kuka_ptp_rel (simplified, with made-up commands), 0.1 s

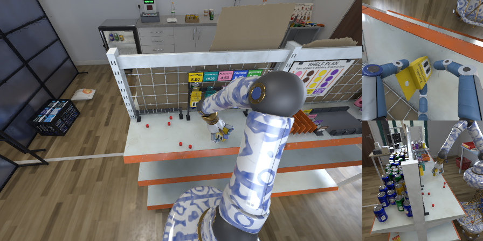R joints 28 27 33 118 -58 52 -33, 471 -124 55, 6 -46 -88, 24 87 -44, 57, tips 0 -39 142, 29 17 141, -30 20 139. Torso joints 558. Base. Camera 19 142 682, 68 -8 -73, -11 -99 0

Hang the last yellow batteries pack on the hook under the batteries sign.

PTP_REL {A1 0.30, A2 -0.75, A3 0.38, A4 -0.06, A5 0.73, A6 0.27, A7 -0.99}
GRIP(37.9)
